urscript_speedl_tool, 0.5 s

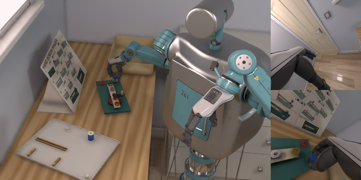R -58 1122 1837, 1 100 1, -80 0 59, 32, tips 15 23 124, 24 70 126, 6 70 126. L 215 684 839, 0 100 0, 76 0 65, 96, tips 15 12 123, 21 -106 124, 4 -106 125. Base. Camera 1188, 3 55 83, 100 -5 0

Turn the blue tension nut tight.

speedl(in_tool([-0.002, 0.000, 0.000, -0.01, 0.01, -1.68]), a=5) # right
rq_move(166) # right
set_thumb([0.000, -0.002, 0.000]) # right
set_index([0.000, 0.000, 0.000]) # right
set_middle([0.000, 0.000, 0.000]) # right
speedl(in_tool([0.000, 0.000, 0.000, 0.00, 0.00, 0.00]), a=5) # left
rq_move(0) # left
set_thumb([0.000, 0.000, 0.000]) # left
set_index([0.000, 0.000, 0.000]) # left
set_middle([0.000, 0.000, 0.000]) # left
set_base([0.000, 0.000, 0.000])
